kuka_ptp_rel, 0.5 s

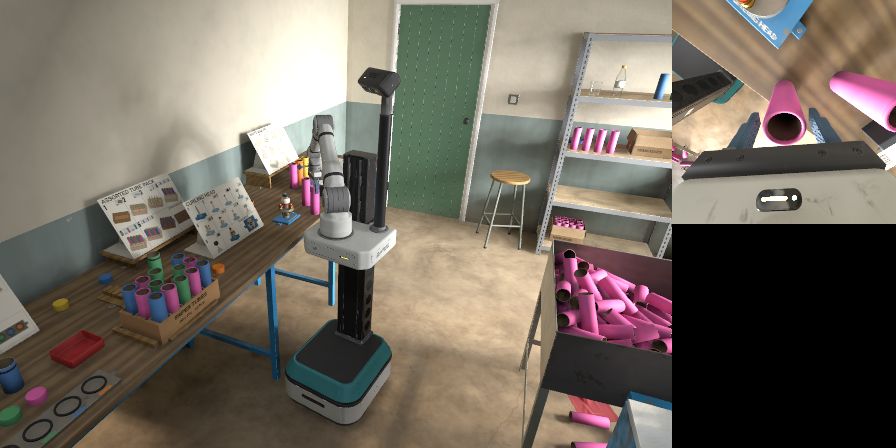R joints 136 45 86 0 49 -100, -385 -422 154, 0 1 -100, -60 -80 0, 70. Torso joints 590. Base. Camera 1540 912 1057, -77 -47 -43, -53 85 1

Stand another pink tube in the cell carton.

PTP_REL {A1 -0.05, A2 0.46, A3 -0.01, A4 -0.01, A5 -0.34, A6 0.52}
GRIP(50.9)
